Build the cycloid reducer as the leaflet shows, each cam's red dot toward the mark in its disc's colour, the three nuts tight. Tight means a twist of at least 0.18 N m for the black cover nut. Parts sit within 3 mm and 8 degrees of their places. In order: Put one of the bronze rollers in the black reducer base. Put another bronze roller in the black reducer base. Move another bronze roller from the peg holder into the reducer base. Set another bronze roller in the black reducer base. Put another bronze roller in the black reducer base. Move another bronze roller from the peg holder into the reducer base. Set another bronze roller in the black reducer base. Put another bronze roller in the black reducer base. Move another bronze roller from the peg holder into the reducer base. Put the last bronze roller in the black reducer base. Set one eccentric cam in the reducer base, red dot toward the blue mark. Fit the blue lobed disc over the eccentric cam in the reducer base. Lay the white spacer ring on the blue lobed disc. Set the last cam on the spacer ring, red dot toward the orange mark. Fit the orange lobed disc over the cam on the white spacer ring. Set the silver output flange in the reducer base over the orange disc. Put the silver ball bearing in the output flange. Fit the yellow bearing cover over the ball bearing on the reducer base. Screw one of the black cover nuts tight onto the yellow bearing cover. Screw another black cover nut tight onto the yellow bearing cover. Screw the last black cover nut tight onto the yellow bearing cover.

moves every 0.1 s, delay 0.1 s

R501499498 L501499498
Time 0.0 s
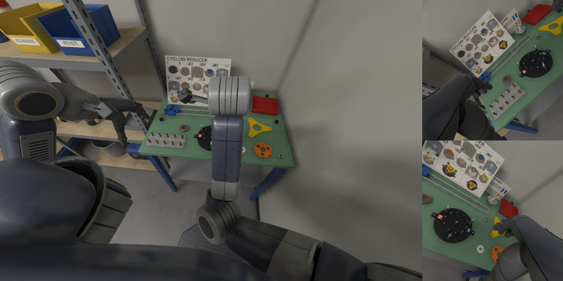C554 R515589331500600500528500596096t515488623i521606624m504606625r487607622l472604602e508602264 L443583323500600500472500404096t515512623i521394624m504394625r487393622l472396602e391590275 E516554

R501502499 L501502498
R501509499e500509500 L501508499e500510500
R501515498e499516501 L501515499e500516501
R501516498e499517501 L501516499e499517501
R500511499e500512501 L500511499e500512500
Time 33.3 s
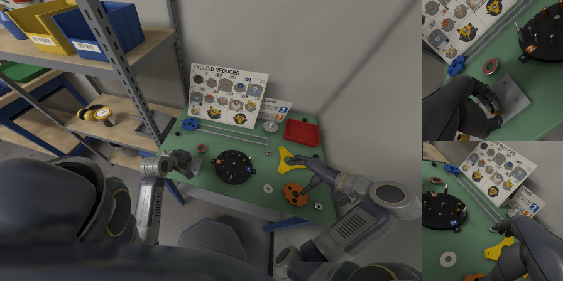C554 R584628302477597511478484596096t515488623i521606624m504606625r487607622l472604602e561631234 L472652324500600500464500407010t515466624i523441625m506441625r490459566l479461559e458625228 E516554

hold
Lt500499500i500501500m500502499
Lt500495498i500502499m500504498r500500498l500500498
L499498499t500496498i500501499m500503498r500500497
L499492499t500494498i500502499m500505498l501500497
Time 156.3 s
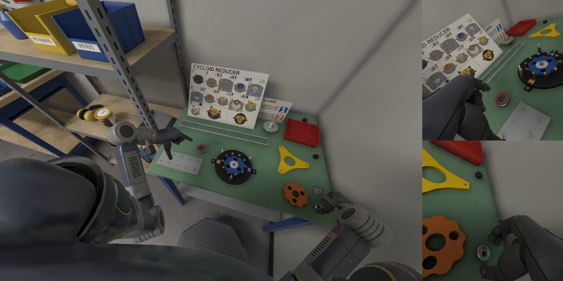C554 R614652281500600500577501564041t515519625i523575625m506575626r490540567l478539559e541629216 L470628334526597497430517431072t515513623i515395624m506457574r490460566l479461560e451631263 E516554

R501512500
R500509499
R499504499t500506500i500496500m500495500
R499502499i500495500m500495500
Rt500507500i500495500m500494500
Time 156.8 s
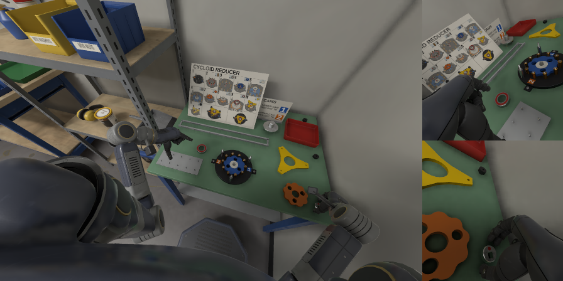C554 R614656281500600500577500564038t515520625i523573625m506572626r490540567l478539559e540629215 L470628334526597497430517431072t515513623i515395624m506457574r490460566l479461560e451631264 E516554

Rt500507500i500495500m500494500
Ri500495500m500494500
Rt500508499i500495500m500494500
Rt501509499i500495500m500494500
Rt501504499i500495500m500499499
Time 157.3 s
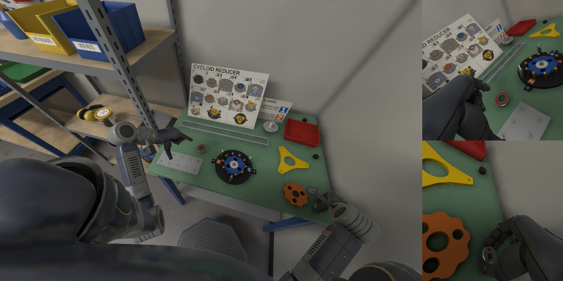C554 R614656282500600500577500564026t514524625i523565625m506564626r490540567l478539559e540629215 L470628334526597497430517431072t515513623i515395624m506457574r490460566l479461560e451631264 E516554

Ri500495500
Rt501507499i500499500m500496499r500500499
Rt501513497i499497498m500493498r500500498l501500499
Rt502520495i499494497m500491497r500500497l501500497
R500501499t502521495i499493498m499491497r500500497
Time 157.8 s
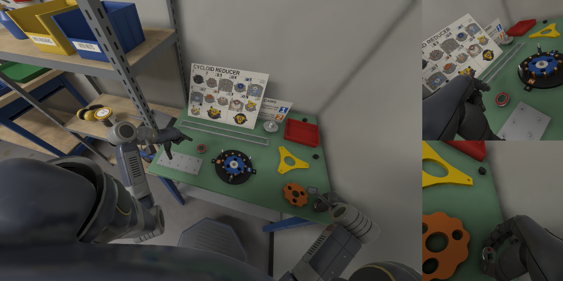C554 R614656282500600500577500564023t515524625i523562625m507563626r490540565l479539558e540629215 L470628334526597497430517431072t515513623i515395624m506457574r490460566l479461560e451631264 E516554

R500498499i499493498r500500497l501500497
R499493500t501519495m499491496r500500497
R493487503500497500500i499492497r500500497l500501498
R485483507500492500500r500500497l500500498
R473483513500486500500
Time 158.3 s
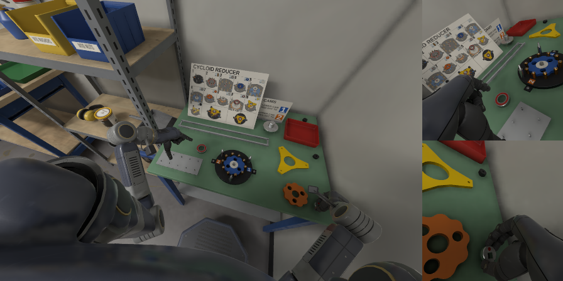C554 R612652283500600499574500567022t515526625i524563625m506563626r490540560l479540554e541629215 L469628334526597497430517431072t515513623i515395624m506457574r490460566l479461560e451631263 E516554

R463485519500481500500m500490496r500501497l500501498
R458487522500478500500
R456489523500477501500
R456491523500477501500r499501499l500501499
R456492523501477500500
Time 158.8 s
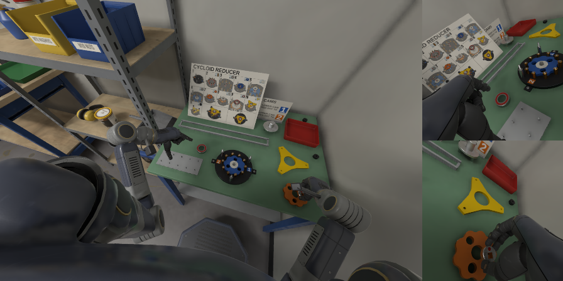C554 R593645293500600499548501588022t515526625i524563625m506563626r490541557l479541552e543629213 L470628334526597497430517431072t515513623i515395624m506457574r490460566l479461560e451631263 E516554

R456493523501477500500
R456494523500478501500r500501499
R456496522500478501500
R456496523500477501500
R456497523500477501500
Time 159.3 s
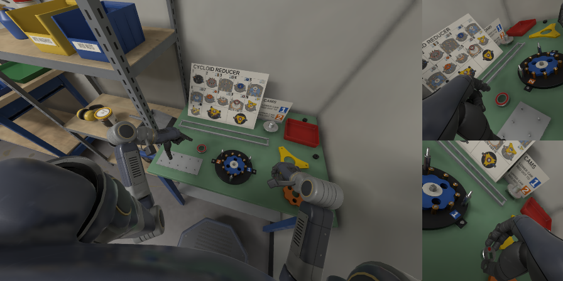C554 R566642307501600499502501600022t515526625i524563625m506563626r490542556l478542551e552631219 L470628334526597497430517431072t515513623i515395624m506457574r490460566l479461560e451631263 E516554

R456497523501477500500
R455498523501477500500
R456500523500477501500
R457502522500478501500e516498533
R459505521501479501500
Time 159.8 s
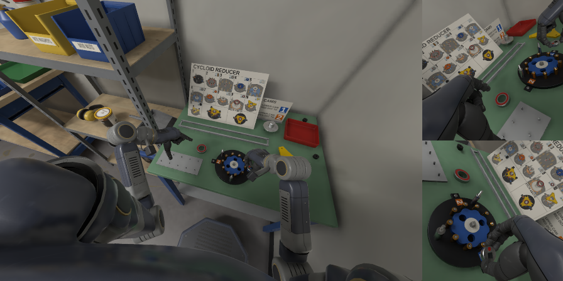C554 R542642321501600499458501591022t515526625i524563625m506563626r490542556l478542551e561631236 L470628334526597497430517431072t515513623i515395624m506457574r490460566l479461560e451631263 E516554

R469508516501484501500
R479510510501489501500
R490507504
R498502500500499500500
hold
